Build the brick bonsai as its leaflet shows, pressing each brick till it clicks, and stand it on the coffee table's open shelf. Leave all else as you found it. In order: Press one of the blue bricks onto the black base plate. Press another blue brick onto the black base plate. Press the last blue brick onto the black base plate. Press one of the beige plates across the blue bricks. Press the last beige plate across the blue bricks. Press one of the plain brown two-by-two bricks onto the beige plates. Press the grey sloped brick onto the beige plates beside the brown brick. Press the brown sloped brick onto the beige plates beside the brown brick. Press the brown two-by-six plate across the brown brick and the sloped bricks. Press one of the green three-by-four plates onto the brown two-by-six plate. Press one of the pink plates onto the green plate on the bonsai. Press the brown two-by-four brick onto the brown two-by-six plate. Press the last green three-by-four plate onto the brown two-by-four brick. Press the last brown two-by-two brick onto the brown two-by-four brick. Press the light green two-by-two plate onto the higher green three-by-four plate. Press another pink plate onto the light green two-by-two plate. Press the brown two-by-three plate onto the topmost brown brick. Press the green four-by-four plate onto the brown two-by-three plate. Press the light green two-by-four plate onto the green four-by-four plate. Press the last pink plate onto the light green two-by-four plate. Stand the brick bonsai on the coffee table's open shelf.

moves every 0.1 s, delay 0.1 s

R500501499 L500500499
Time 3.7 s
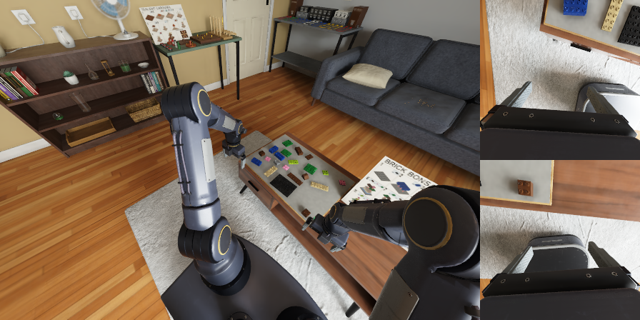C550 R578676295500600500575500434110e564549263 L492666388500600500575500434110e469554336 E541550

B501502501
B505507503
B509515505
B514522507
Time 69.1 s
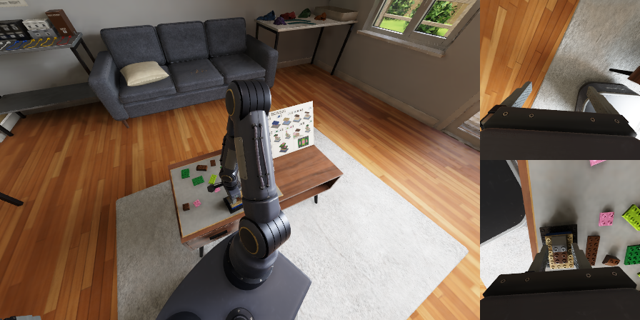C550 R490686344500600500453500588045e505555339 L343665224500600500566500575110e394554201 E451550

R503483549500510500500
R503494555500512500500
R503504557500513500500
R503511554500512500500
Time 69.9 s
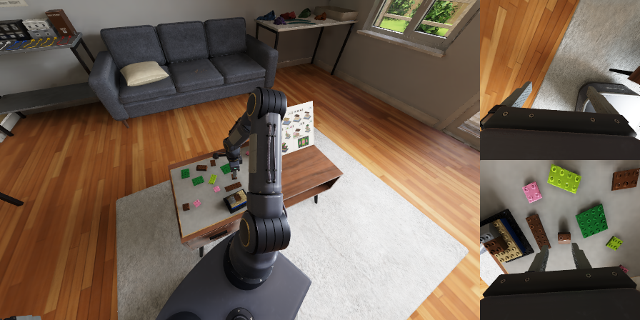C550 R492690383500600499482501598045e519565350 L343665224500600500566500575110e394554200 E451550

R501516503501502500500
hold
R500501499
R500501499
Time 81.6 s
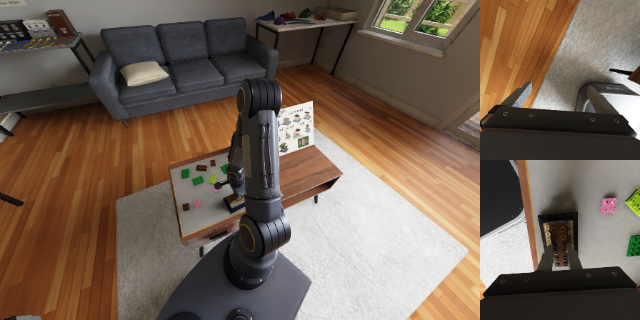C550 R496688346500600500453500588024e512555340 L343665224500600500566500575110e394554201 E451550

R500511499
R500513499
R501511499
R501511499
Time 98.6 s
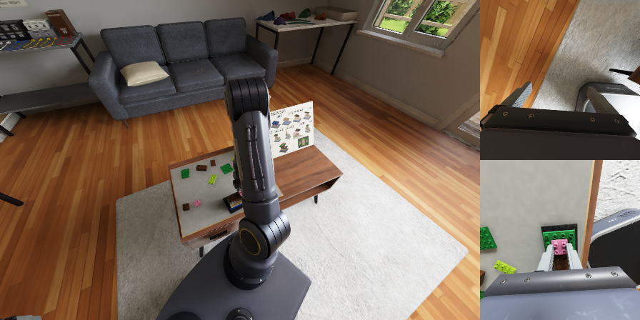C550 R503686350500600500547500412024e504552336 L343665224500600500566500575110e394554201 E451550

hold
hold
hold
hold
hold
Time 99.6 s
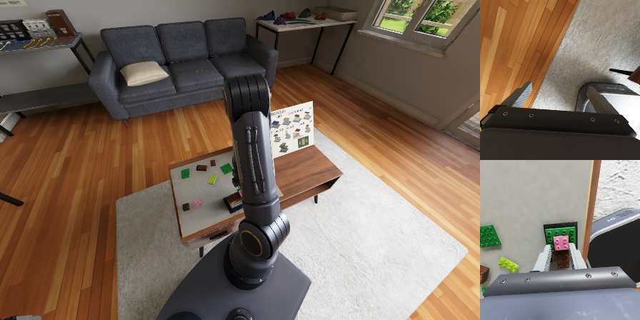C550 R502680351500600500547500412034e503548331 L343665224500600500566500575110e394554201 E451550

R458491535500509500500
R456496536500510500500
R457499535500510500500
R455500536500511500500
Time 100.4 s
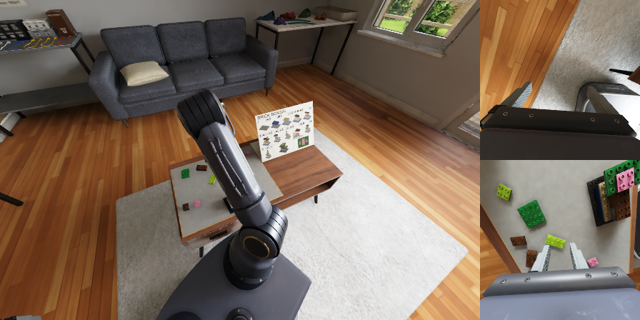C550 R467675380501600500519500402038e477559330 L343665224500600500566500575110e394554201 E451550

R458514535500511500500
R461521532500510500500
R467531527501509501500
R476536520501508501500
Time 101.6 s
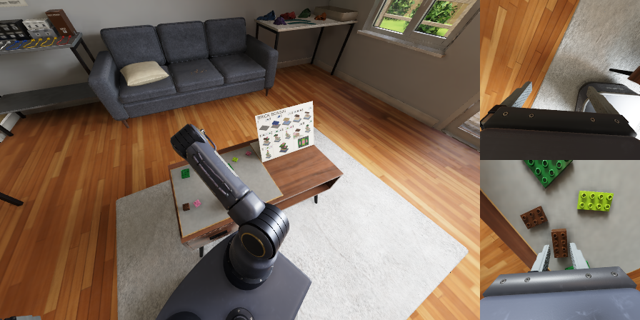C550 R441695401500600500493500400038e461591341 L343665224500600500566500575110e395554200 E451550

hold
hold
R501500500
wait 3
R500505500
R500510500
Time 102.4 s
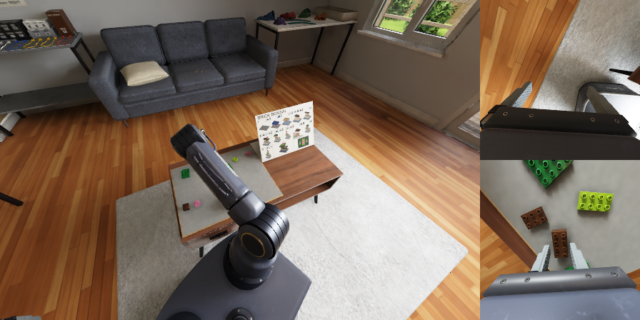C550 R442695401500600500493500400038e462591341 L343665224500600500566500575110e395554200 E451550

R500510500
R500506500
hold
hold
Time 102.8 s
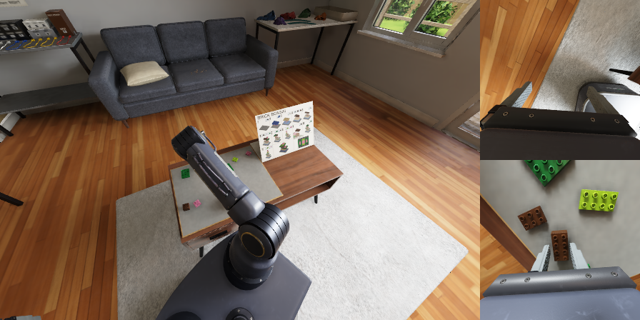C550 R441699401500600500493500400038e461593342 L343665224500600500566500575110e395554200 E451550

R501501499500501500462
hold
hold
hold
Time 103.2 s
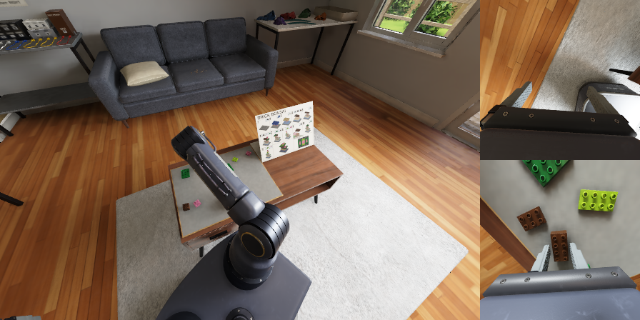C550 R441699401500600500492500400037e461593342 L343665224500600500566500575110e395554200 E451550

hold
hold
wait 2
R501486499500498500500
R504470496500497500500
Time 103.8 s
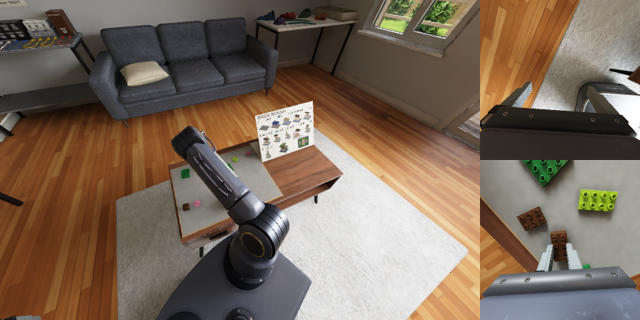C550 R442698400500600500492500400024e461593342 L343665224500600500566500575110e395554200 E451550

R512459487500495500500
R522460476500492500500
R531468467500489500500
R537478461499488500500
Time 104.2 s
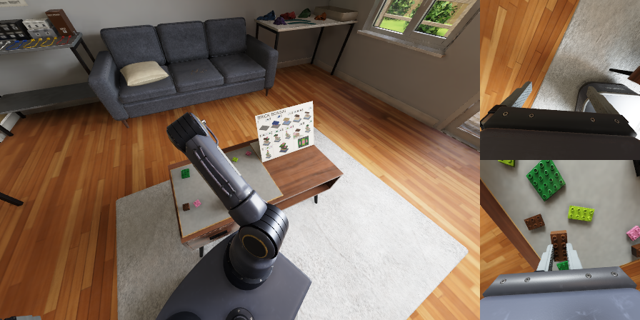C550 R448682393500600501502501400024e465577337 L343665224500600500566500575110e395554200 E451550

R540488457499487500500
R541494456499487500500
R540499457500487499500
R540501456500486499500
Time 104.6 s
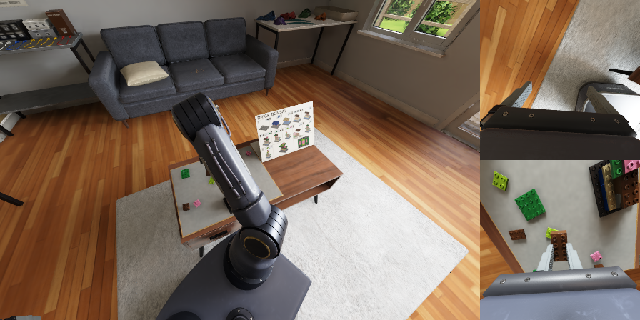C550 R464676375499600500521501402024e476559329 L343665224500600500566500575110e394554201 E451550

R541502455500487499500
R540502456499488500500
R538503459499489500500
R536504462499491500500
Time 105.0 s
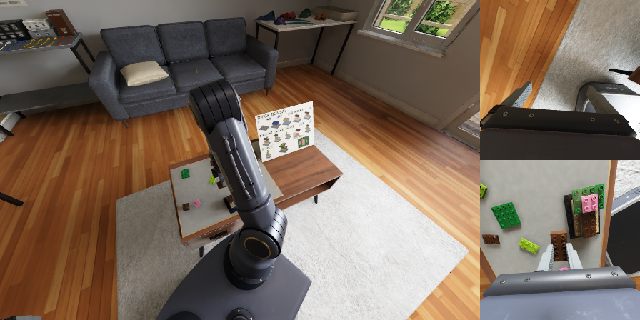C550 R482677356500600500539501408024e488550325 L343665224500600500566500575110e394554201 E451550

R529505469500494499500
R521507477500496499500
R511509488
R505510496
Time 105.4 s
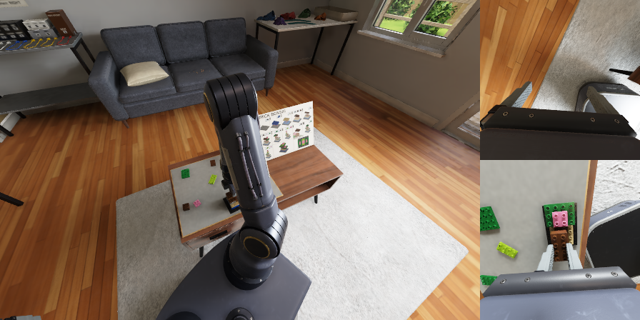C550 R492679344500600500547500412024e496546324 L343665224500600500566500575110e394554201 E451550

R502509500
R500508501
R500506501
hold
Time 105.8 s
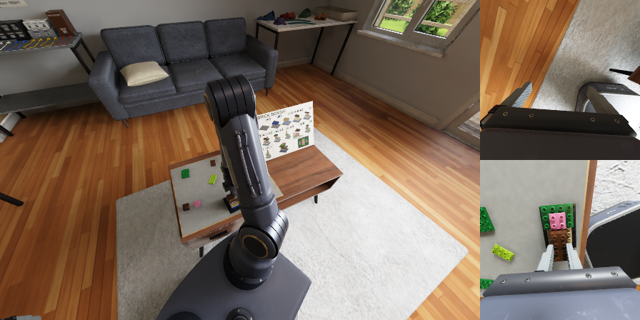C550 R493682344500600500547500412024e495548327 L343665224500600500566500575110e394554201 E451550

R501503500
hold
hold
R500501500
hold
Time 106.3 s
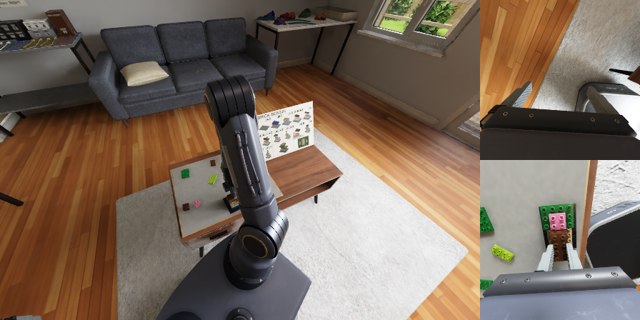C550 R493682344500600500547500412024e495549328 L343665224500600500566500575110e394554201 E451550

hold
R502502501
R503503501
R503504501
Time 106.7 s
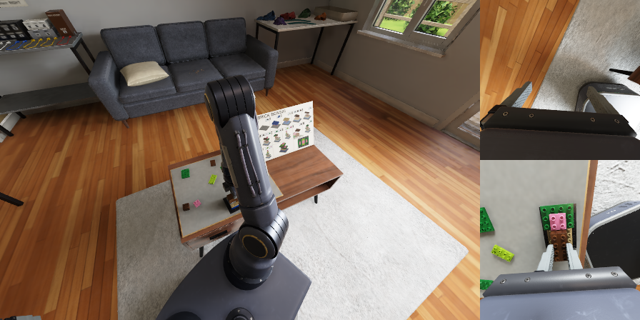C550 R493682344500600500547500412024e495549328 L343665224500600500566500575110e394554201 E451550

R502504500
R501504500
R501505500
R500507500
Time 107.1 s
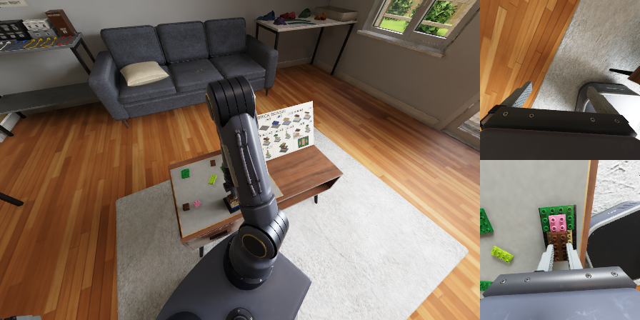C550 R493683345500600500547500412024e495550329 L343665224500600500566500575110e394554201 E451550

R500508500
R500511500
R501513500
R501511500
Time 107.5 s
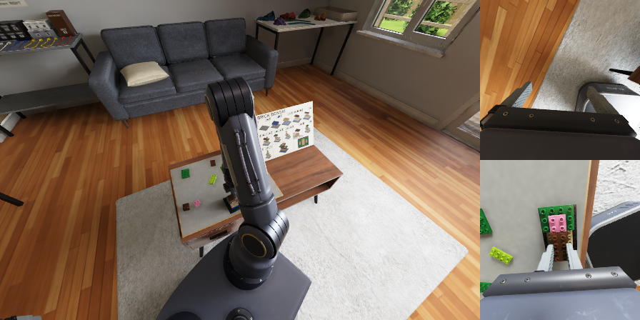C550 R493685345501600500547500412025e495551331 L343666224500600500566500575110e394554201 E451550

hold
hold
R501506500
R501502500
R501501500
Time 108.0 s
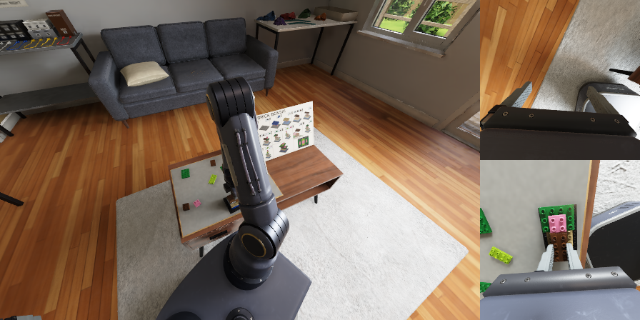C550 R493684345500600500547500412024e495551331 L343666224500600500566500575110e394554201 E451550

R501501499500500500510
hold
hold
hold
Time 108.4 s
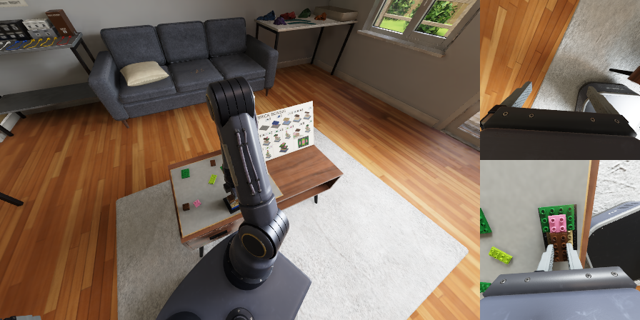C550 R493684344500600500547500412024e495551331 L343665224500600500566500575110e394554201 E451550

hold
hold
R500499501
R497488503
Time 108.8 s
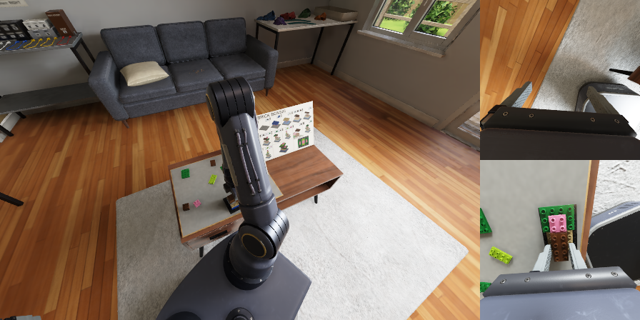C550 R493684344500600500547500412034e495551331 L343665224500600500566500575110e394554201 E451550

R491477506500501500500
R475477516500502500500
R459485526500503500536e483496482
R450492532500503500500
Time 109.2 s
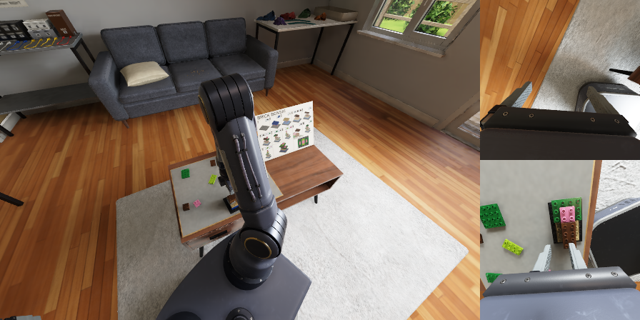C550 R485675350500600500545500411034e493546322 L343665224500600500566500575110e394554201 E451550

R449496533500503500500
R449499533500504501500
R447501533500504501500
R449501532500504501500
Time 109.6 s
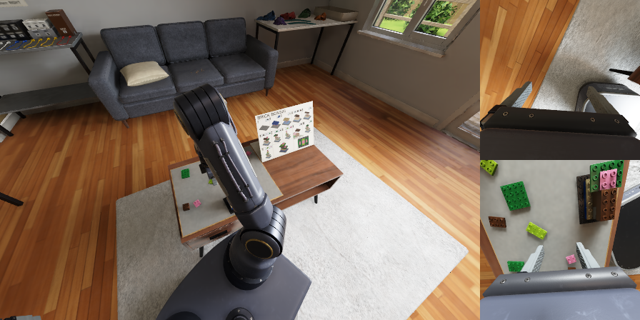C550 R463673364500600500540500408069e481551322 L343665224500600500566500575110e394554201 E451550

R449501533501505500500
R449504534501505500500
R448507533500504501500
R449514533500504501500
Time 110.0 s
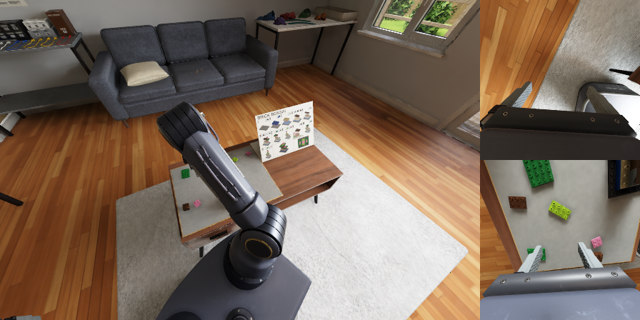C550 R441674378501600500534500406070e468563325 L343665224500600500566500575110e395554201 E451550

R453522530501504501500
R462533525501503501500
R472539519501503501500
R484539512
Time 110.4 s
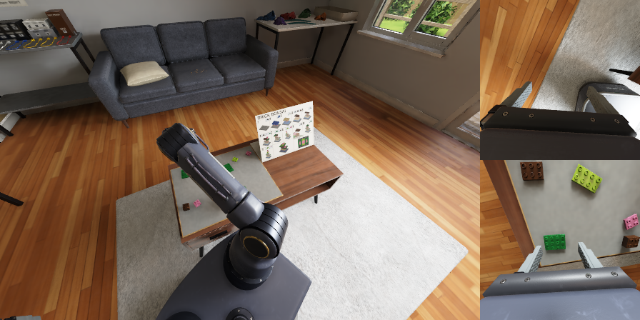C550 R422685390501600500529499404070e457583332 L343665224500600500566500575110e395554201 E451550

R493532506
R499518503500501501500
hold
hold
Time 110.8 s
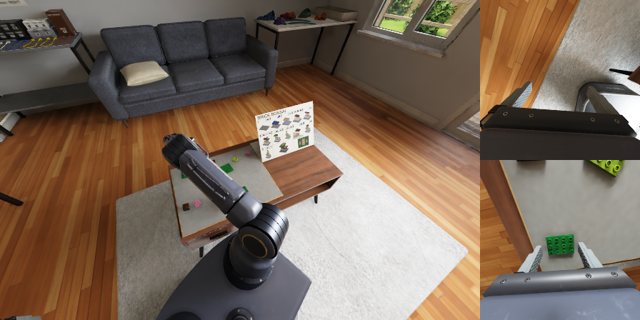C550 R419695392500600499527499404070e455596336 L344665224500600500566500575110e395554200 E451550

hold
R501510500
R501518499
R502518499
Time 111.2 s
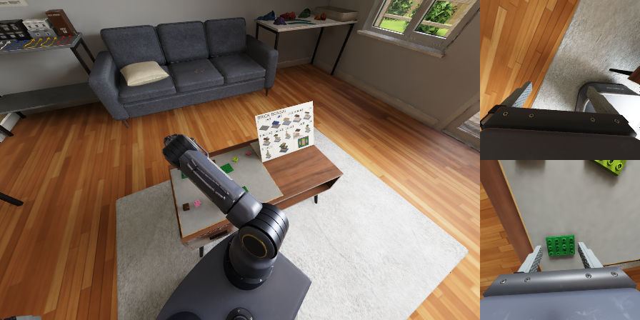C550 R419698392500600500527500404070e455597337 L343665224500600500566500575110e395554201 E451550

R501511500
R500505500
hold
hold
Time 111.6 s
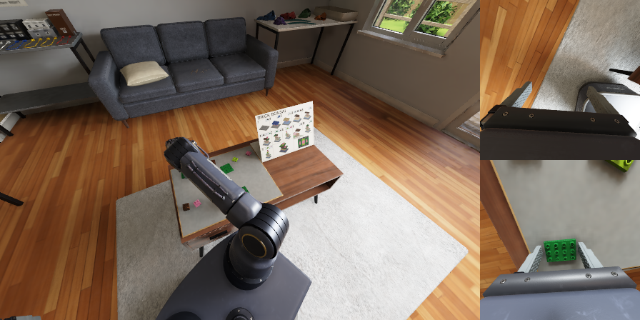C550 R419702392500600500527500404070e454601338 L343665224500600500566500575110e395554200 E451550

R501500500500500500460
R501500500500500500460
R500501500501500500460
R500501500501500500460
R500501500500500500490
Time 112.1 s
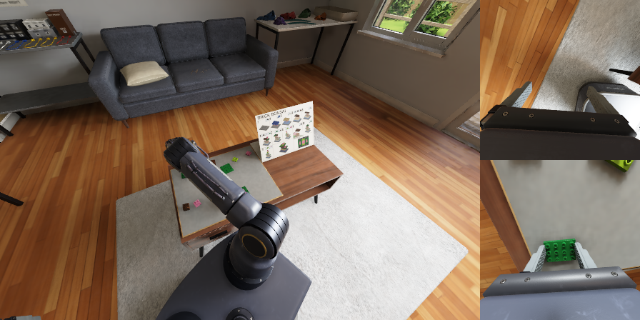C550 R419702392500600501527500404056e454600337 L343665224500600500566500575110e395554201 E451550

R501501500500500500490
R501501500500500500490
hold
hold
hold
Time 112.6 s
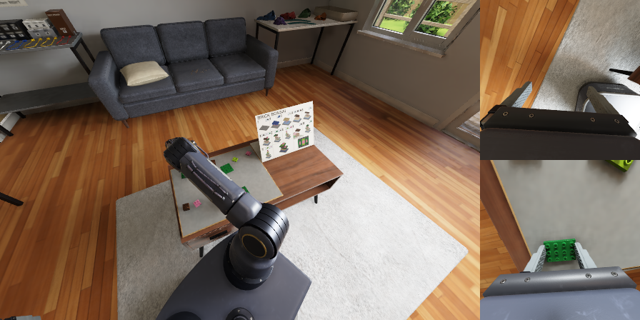C550 R419702392500600500527500404056e454601337 L343665224500600500566500575110e395554201 E451550

hold
R501486499500499500500
R504471498
R511458493500498501500
R521455486500498500500
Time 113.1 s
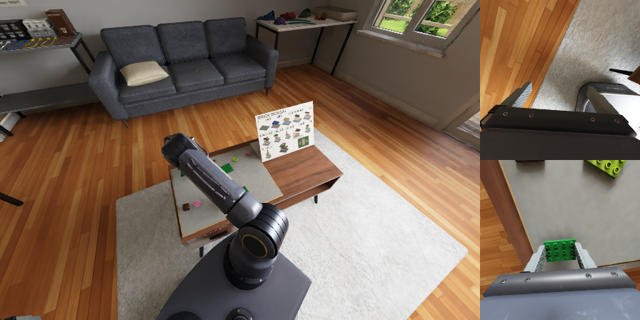C550 R420693391500600500528500404056e455595336 L344665224500600500566500575110e395554200 E451550

R532460477500497500500
R541471472500496499500
R546482469499496499500
R549490466499496500500
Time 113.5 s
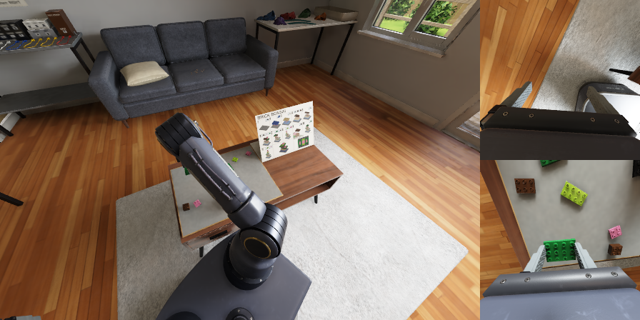C550 R435678381500600501533501406056e462573329 L343665224500600500566500575110e395554201 E451550

R550496466499496500500
R549500467500496499500
R549501466500495499500
R550501465500495500500
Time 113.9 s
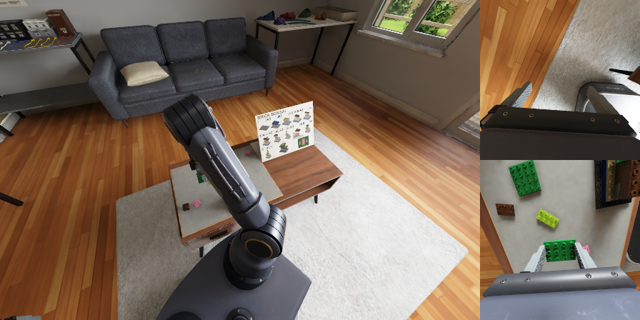C550 R455676367500600501539501408056e473558324 L343665224500600500566500575110e395554201 E451550

R550502466499496500500
R550503466499497499500
R548503467500497499500
R543504470500497500500
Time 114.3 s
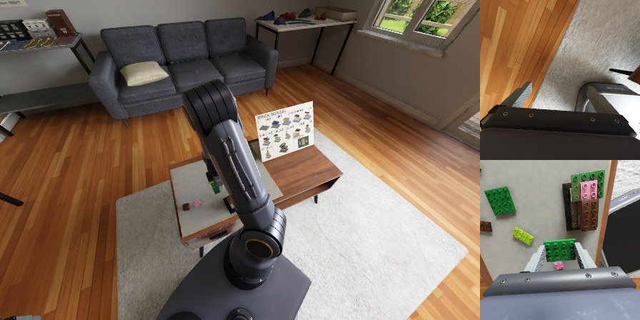C550 R476676352500600500544500410056e485549322 L343665224500600500566500575110e394554201 E451550

R535505476
R524507484
R513508491500499499500
R505509497
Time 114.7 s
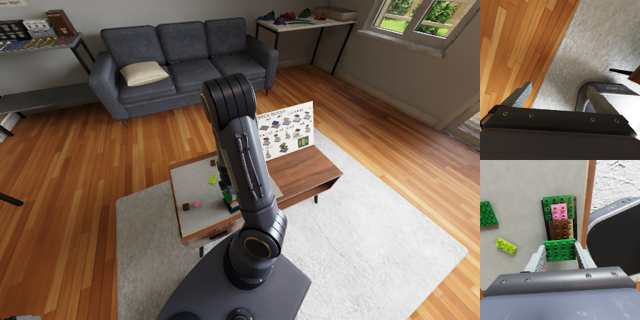C550 R489678343500600500546500411056e495546323 L343665224500600500566500575110e394554201 E451550

R501508500
hold
R500503500
hold
